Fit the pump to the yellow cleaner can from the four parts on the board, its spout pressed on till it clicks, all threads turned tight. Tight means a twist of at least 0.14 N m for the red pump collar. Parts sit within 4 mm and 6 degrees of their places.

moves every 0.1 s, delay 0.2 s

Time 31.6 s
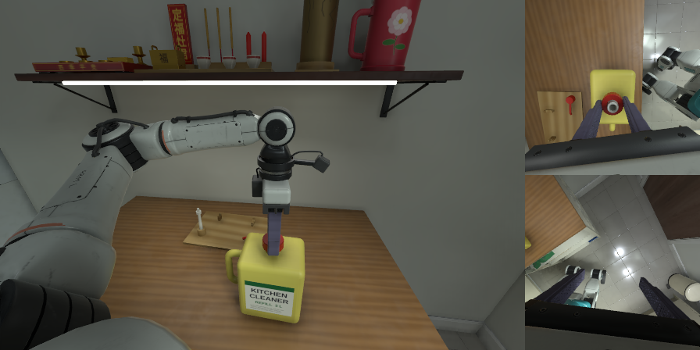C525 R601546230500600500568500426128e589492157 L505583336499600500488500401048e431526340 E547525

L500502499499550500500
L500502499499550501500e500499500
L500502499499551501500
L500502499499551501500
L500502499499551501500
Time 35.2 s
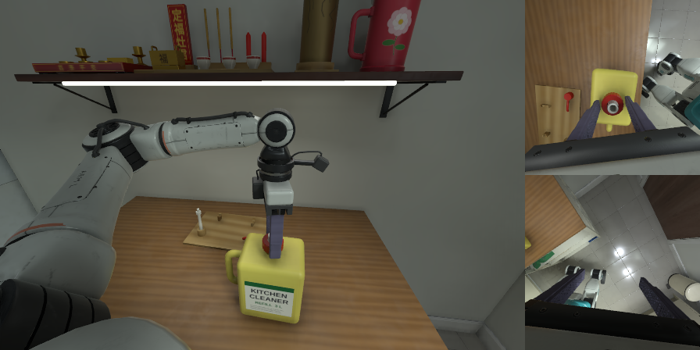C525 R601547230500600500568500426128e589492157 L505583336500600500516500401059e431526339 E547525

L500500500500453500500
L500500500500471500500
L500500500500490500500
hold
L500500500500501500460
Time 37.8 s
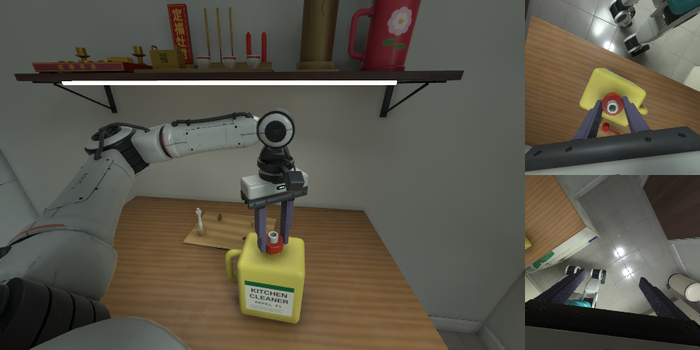C525 R601546230500600500568500426128e589492157 L505583336500600500405500468047e431528340 E547525

L500501500500550501500
L500501500500550501500
L500501500500551501500e503501501
L500501500500551501500
L500501500500546501500
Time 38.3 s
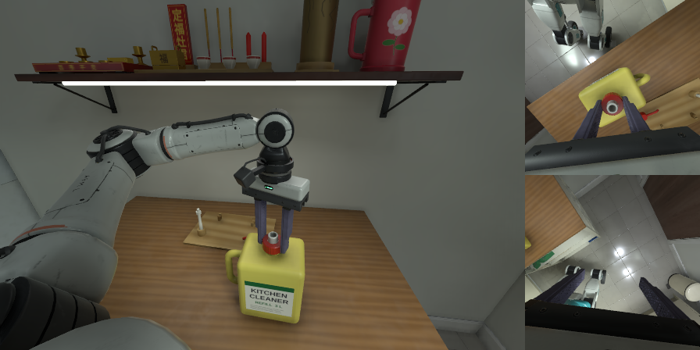C525 R601547230500600500568500426128e589492157 L505583336500600500420500559047e431530340 E547525

L500500500500528501500
L500500500500510501500
hold
hold
L500500500500500501513
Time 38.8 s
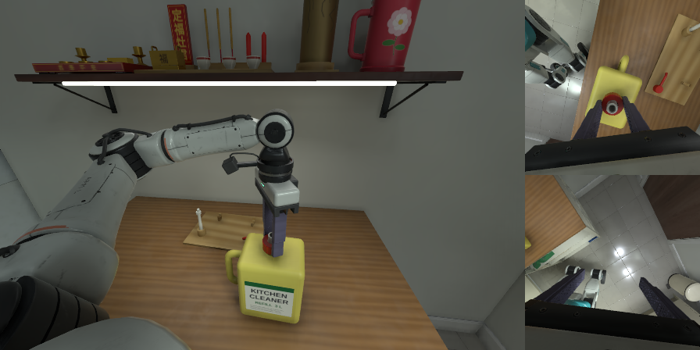C525 R601547230500600500568500426128e589492157 L505584336500600500472500596047e431531341 E547525

hold
hold
hold
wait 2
L500500500500496500500
L500500500500477500500e500496499
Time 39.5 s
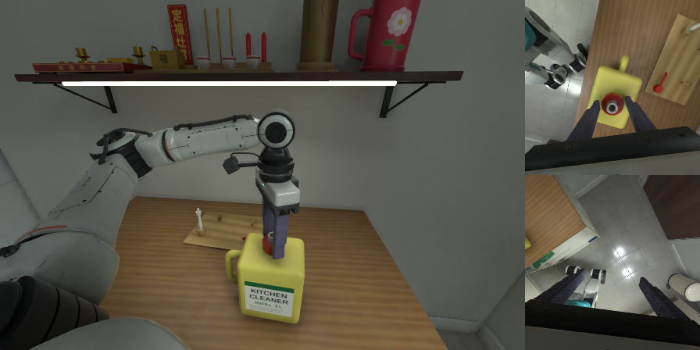C525 R601547230500600500568500426128e589492157 L505584336499600500472500596060e432531341 E547525

L500500500501457500500
L500500500501449500500
L500500500500447500500e499496499
L500500500500447500500
L500500500501447500500
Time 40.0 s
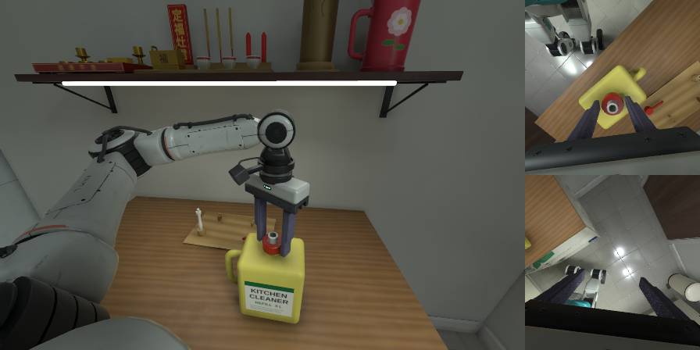C525 R601547230500600500568500426128e589492157 L505584336499600500420499560060e432530341 E547525

L500500500501447500500
L500500500500447500500e499497499
L500500500500447500500
L500500500500447500500
L500500500500447500500e500496499
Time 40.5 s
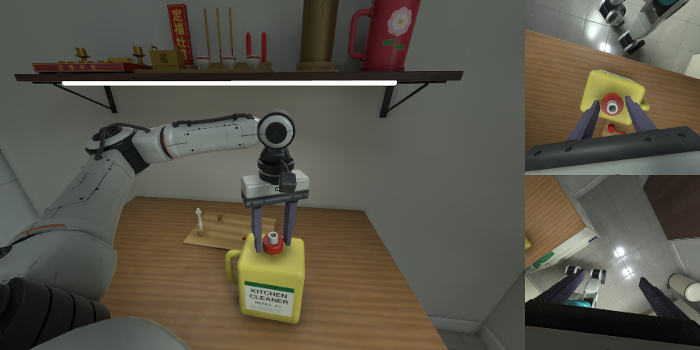C525 R601547230500600500568500426128e589492157 L505583336500600500407500462060e431528340 E547525

L500500500501447500500
L500499500501447500500
L500500500500447500500e500496499
L500500500500447500500
L500500500500447500500
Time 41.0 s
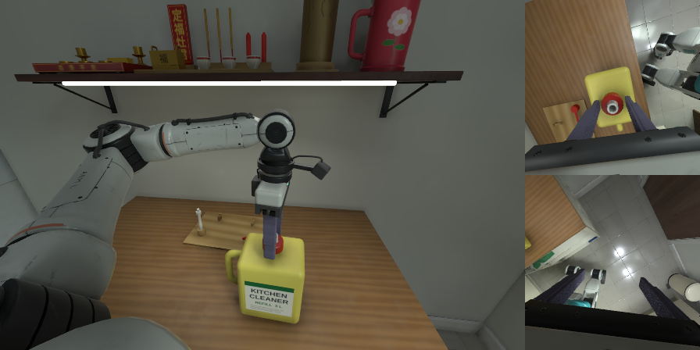C525 R601547230500600500568500426128e589492157 L505583336500600500484500401060e431527340 E547525

L500500500500447500500
L500500500500450500500e500497499
L500500500500469500500
hold
hold
